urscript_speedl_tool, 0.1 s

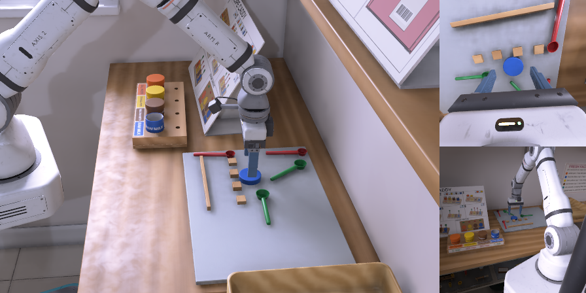R 80 744 1068, -1 100 1, -5 -1 100, 75. Camera 1626, 1 55 83, 100 -1 0

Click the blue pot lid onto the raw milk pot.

speedl(in_tool([-0.002, 0.004, 0.056, 0.00, 0.00, 0.00]), a=5)
rq_move(80)
